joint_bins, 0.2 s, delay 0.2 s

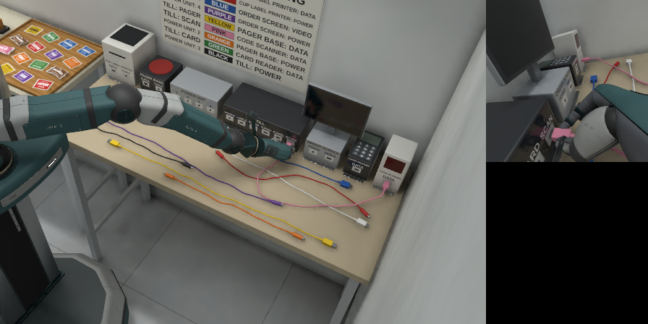R joints -47 81 50 -12 71, 610 632 891, 0 83 -56, 100 -5 -7, 1, tips 11 36 123, 16 61 126, 7 45 63. Torso joints 711. Base. Camera 945 -460 2039, -27 62 -74, 88 47 6

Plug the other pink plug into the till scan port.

127 130 124 130 128 0 128 128 128 128 128 128 128 128 128 128 128 128 128
